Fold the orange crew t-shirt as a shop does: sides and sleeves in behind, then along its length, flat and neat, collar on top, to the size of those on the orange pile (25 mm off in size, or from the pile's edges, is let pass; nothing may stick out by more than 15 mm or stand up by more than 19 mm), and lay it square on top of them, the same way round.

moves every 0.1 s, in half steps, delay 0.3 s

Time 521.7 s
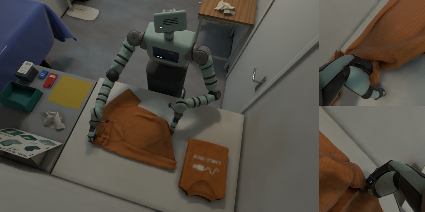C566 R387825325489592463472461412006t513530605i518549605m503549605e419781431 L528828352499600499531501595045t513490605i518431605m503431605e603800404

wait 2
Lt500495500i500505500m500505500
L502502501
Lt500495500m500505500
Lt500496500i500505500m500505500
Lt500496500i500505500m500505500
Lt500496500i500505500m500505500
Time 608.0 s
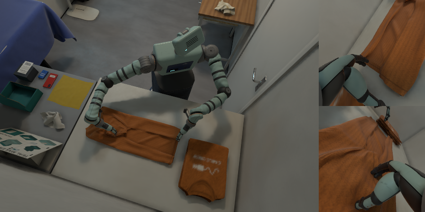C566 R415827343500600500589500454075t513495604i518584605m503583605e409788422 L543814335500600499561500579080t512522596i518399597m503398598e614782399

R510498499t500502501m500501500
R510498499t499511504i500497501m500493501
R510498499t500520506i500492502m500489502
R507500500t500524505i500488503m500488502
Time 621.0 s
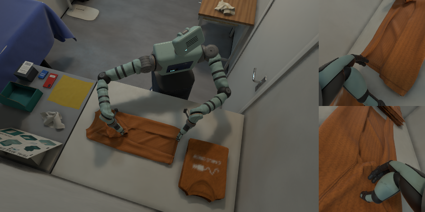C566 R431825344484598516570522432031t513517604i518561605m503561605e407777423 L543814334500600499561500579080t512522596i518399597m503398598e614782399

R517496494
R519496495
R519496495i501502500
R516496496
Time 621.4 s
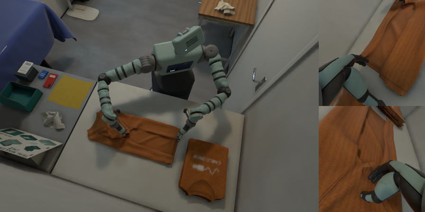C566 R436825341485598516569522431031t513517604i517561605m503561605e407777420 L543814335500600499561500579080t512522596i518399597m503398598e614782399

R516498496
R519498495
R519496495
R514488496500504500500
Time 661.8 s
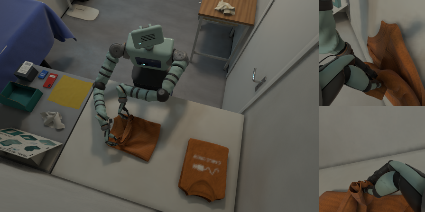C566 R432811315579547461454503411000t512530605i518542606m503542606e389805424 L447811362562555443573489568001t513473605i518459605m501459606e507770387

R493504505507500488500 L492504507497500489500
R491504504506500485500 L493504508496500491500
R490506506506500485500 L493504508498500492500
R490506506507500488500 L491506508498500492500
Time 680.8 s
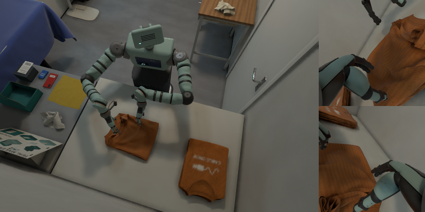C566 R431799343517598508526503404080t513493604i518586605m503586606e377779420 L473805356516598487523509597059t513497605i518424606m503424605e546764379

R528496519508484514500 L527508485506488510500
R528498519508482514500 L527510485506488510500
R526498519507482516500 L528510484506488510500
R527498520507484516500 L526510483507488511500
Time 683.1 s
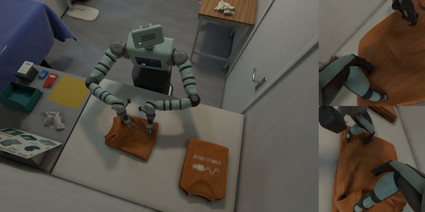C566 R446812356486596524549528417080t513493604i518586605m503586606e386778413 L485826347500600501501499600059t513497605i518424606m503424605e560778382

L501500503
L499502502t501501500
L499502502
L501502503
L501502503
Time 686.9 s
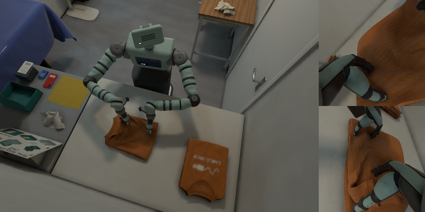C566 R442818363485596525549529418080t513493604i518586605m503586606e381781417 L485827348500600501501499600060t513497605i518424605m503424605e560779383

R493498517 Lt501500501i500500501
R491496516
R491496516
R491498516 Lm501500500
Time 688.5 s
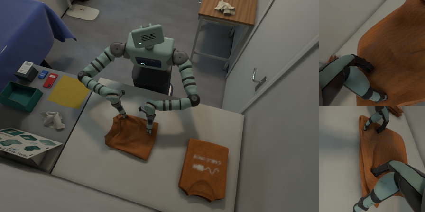C566 R434818376485596525549529418080t513493604i518586605m503586606e370779427 L485827347500600501501499600060t513497605i518425605m504424606e559779383

R491498516
R491498516
R491498516 L502502501
R491500516
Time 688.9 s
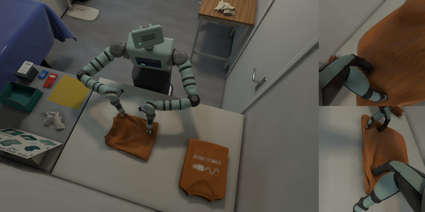C566 R432818380485596525549529418080t513493604i518586605m503586606e367780430 L485827347500600501501499600060t513497605i517425605m503424606e560779382

R489500515 Lm501500500
R489500515
R491500516 Li500500499
R491498516
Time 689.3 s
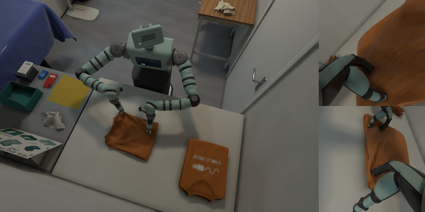C566 R430818383485596525549529418080t513493604i518586605m503586606e365779433 L485827347500600501501499600060t513497605i518424606m503424605e560779383

R491498516 Lt500500499
R491500516 Lm500500499
R491500516
R494498510 Li500500501
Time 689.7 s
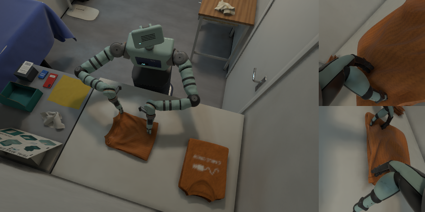C566 R427819386485596525549529418080t513493604i518586605m503586606e363779437 L485827347500600501501499600060t513497605i518425605m504424605e560779383

hold
Lt501500501m500500501
hold
L501502503
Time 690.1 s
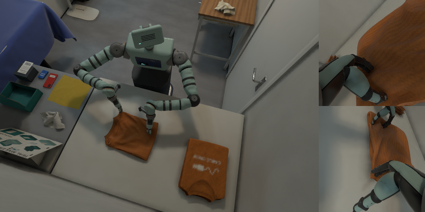C566 R425819389485596525549529418080t513493604i518586605m503586606e361778440 L485827347500600501501499600060t512497604i518424605m504424604e560779383

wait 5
Li499500499
Lt501500500
Lm499500501
R501496503t500503500m500498500
R500484504498500499500t500505500i500494500m500493500
R499470506495500497500t500505500i500490500m500490500 Li501500500
R499464506495500497500t500504500m500496500 L502500501
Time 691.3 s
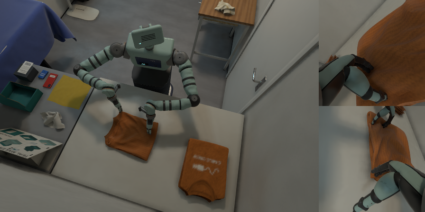C566 R425819389485596525549530418080t513493604i518586605m503586606e361778439 L485827348500600501501499600060t513497604i517424605m504424605e560779383

R498464503495500497500t500505500i500498499m500496500
R497472485493500496500t500502500i500501500m500499500 L502502501m501500500
R498484464493502496500t500509501i500496501m500496500
R500490452493504496500t500501500i500499500m500500499
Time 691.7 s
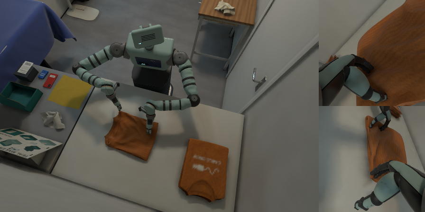C566 R425815390486596523549527417067t513498605i518578606m503578605e359775441 L485827348500600501501499600060t512497604i517424605m503424606e560779382

R501490450493502496500t500508500i500494500m500498500
R498490451490502497500t500498499i500502499m500501500
R497490452490502497500i500502499e515520481 L501502503m500499500
R497488452490502497500i500503500e516520479
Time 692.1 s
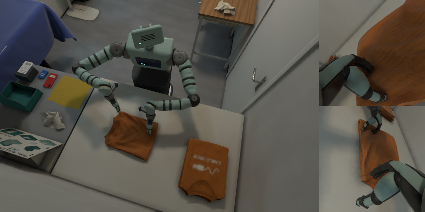C566 R424810383490598518549521415058t513505605i518574606m503575605e360775439 L485827347500600501501499600060t513497604i518424605m504425605e560779383

R498490451491502495500
R498490451491502495500
R498490451490502497500
R500490452490502497500 L501500503
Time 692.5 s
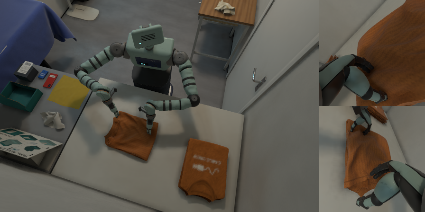C566 R424809373493599513548515414059t513504604i518575605m503576605e363778435 L485827347500600501501499600060t513497604i518424605m504424605e560779383

R500490452493502496500
R500494452495502497500
R503498451494502499500
R503502451 Li500500501
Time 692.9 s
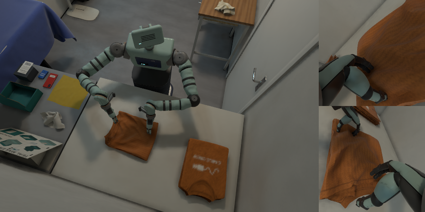C566 R423807360497600506547507412061t513503604i518576605m503576605e367780431 L485827348500600501501499600060t513497604i518424605m504424605e560779382

R503502451496500500500
R504502449
R504502449497500498500
R504502449
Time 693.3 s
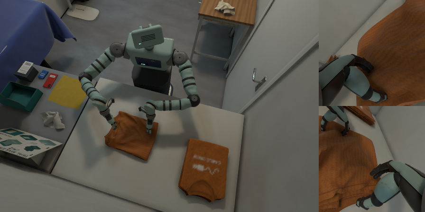C566 R423807348498600504547504412061t513503604i518576605m503576605e372781425 L485827348500600501501499600060t513497604i518424605m504424605e560779382

R503502451496500500500
R503500451
R502500453496502500500 Li500500499
R502500469
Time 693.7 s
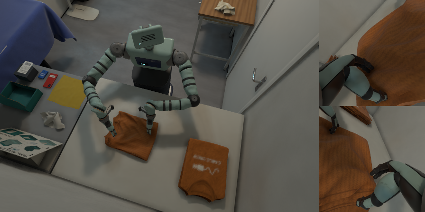C566 R424808338500600502547502412061t513503604i518576605m503576605e380782418 L485827348500600501501499600060t513497604i518424606m504424605e560779382

hold
Lt501499501i499500500
hold
R503498502500498500500 Li500500501
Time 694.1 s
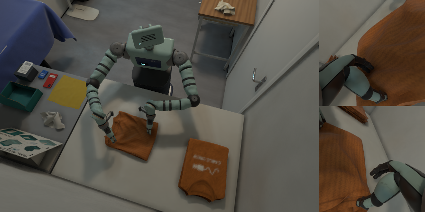C566 R424809326500600501546500411061t513503604i518576605m503576605e387781413 L485827347500600501501499600060t513497604i518425605m504424605e560779382

R510502499500490500500 Lt501500500
R518506497500482500500 Lt501502499i500502500
R519510495500480500500 Lt500495500i500506500m500503500
R522510494498480499500 Lt501487500i500511500m500506500
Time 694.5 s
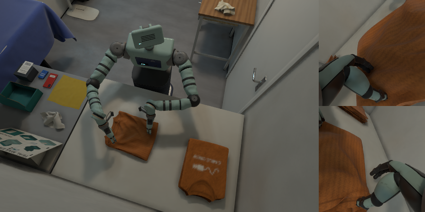C566 R424809326500600500547500412061t513503604i518576605m503576605e387781413 L485827348500600501501499600059t513496605i517424605m504424605e560779382

R522510494498478499500 Lt501484499i500512499m500507499
R523510497500478500500 Lt500489500i500508500m500505500
R521510496499478502500 Lt500494499i500506499m500506500
R522510494499478502500 L502502501i500504500m500506500
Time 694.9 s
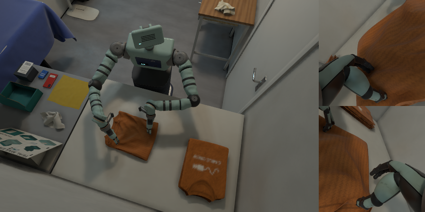C566 R428811325500600500559500419061t513503604i518576605m503576605e391782411 L485827347500600501501499600054t513494605i518429605m504426605e560779382

R524510495500478500500 Lt500498500
R521512496500480500500
R513516498500484500500 Lt500498500m500503500
R506520501500490500500 Lt500498500i500501500
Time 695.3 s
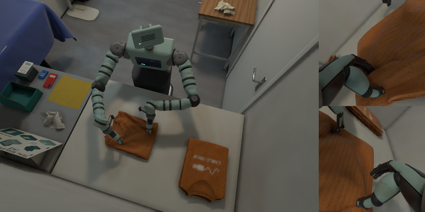C566 R432814323500600500571500429061t513503604i518576605m503576605e398782408 L485827348500600501501499600040t513487605i518436605m504432605e560779382

R503524502498494499500
R501526503497494501500 Lt499499500
R502524504499494502500
R503522502500494500500
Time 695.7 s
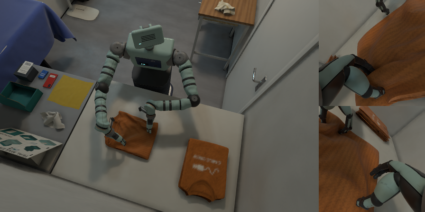C566 R436818322500600500580500441061t513503604i518576605m503576605e404782405 L485827347500600501501499600038t513488605i518438605m504435605e560779382

R502512504 L501500503
R502502504
hold
hold
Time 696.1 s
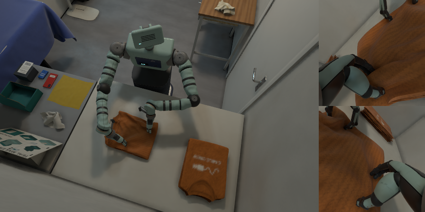C566 R437825322500600499583499445061t513503604i518576605m503576605e406784405 L485827347500600501501499600038t513488605i518438605m504435605e560779382

Rt500500501 L502502501
hold
R500498504
R500500504t499501500
Rt500505500i500497500m500498500 L501502503
R501500503t500513500i500492500m500495500 Lt500499500
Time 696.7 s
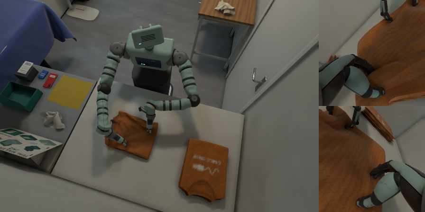C566 R437825322500600499583499445061t513502605i518576606m503576605e406784405 L485827347500600501501499600038t513488605i518438605m504435605e560779382

Rt501520498i500486499m500492499
R500500504t500515498i500489499
Ri500492499m500492499
Ri500495500m500492500
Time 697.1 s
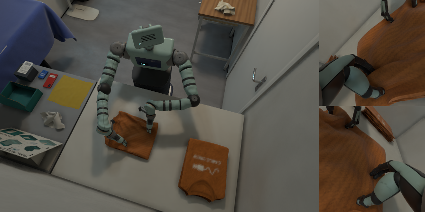C566 R437826322500600499583499445054t513507605i518573606m503575605e407784405 L485827347500600501501499600038t513488605i518438605m504435605e560779382

R502500504t499500500i500497500
Rt500499500
R500498504i500498500m500498500
Rt500499500i500499500
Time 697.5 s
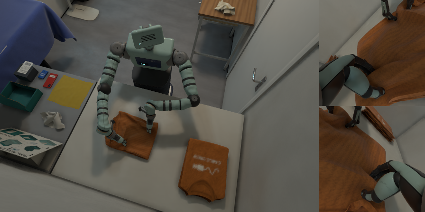C566 R437826322500600499583499445030t513521603i518562605m503565604e407784405 L485827347500600501501499600038t513488605i518438605m504435605e560779382

hold
Rt500498501
hold
R500498507502502501500 L502502501498502499500
R500500512502506501500 L505502499498506499500
R499500513500508500500 L508502498498510499500
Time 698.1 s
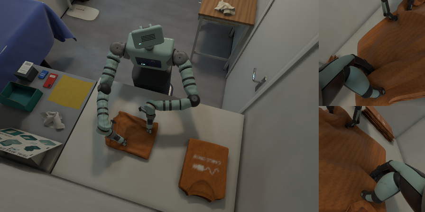C566 R437826322500600499583499445030t513519604i518561605m503562605e407784405 L485827347500600501501499600038t513488605i518438605m504435605e560779382

R500500516500510500500 L509502496498510499500
R500500516500510500500 L509502496500510500500
R501502514500510500500 L509502496500510500500
R501502514502510501500 L512502495500510500500
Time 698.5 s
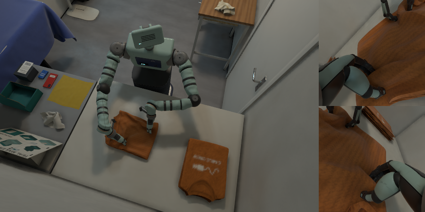C566 R437826323500600500581500442031t513518604i518561605m504562605e404786406 L486827347500600500505500600039t514488605i518438605m504436605e561780383

R500500516502510501500 L510502494500510500500
R500502516500510500500 L509502496497510501500
R500504516501510498500 L509502496497510501500
R500502516501510498500 L507502495500510500500
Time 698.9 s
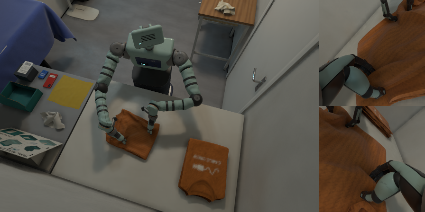C566 R437827326500600500576500435031t513518604i518561605m503562605e399789409 L487827346500600500513500599039t514489605i518438605m504436605e564780384

R501502514500510500500t500499500 L507502495500510500500
R501504514500510500500 L507500495500510500500
R500502516500510500500 L507500495500510500500
R502502517502510501500 L507502495500510500500
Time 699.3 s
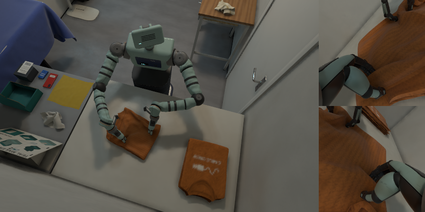C566 R437827329500600500572500430031t513518604i518561605m503562605e395791412 L489827345500600499520501598039t514489605i518438605m504436605e567780385

R502502517502510501500 L507502495498510499500
R501502514500510500500 L507502495498510499500
R501502514500510500500 L507502495500510500500
R502502517501510498500 L507502495500510500500
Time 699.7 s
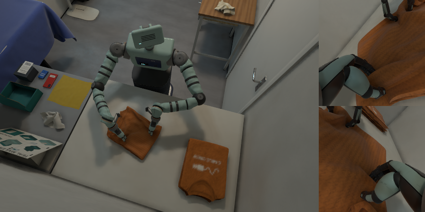C566 R437827332500600500566500425031t512518604i517561605m503562605e391793414 L490827344500600500527500596039t514489605i518438605m504436605e569779386

R502502517502510501500 L506502494500510500500
R503500515502510501500 L506502494500510500500
R503502515500510500500 L506502494500510500500
R502502517500508500500 L505502496497510501500
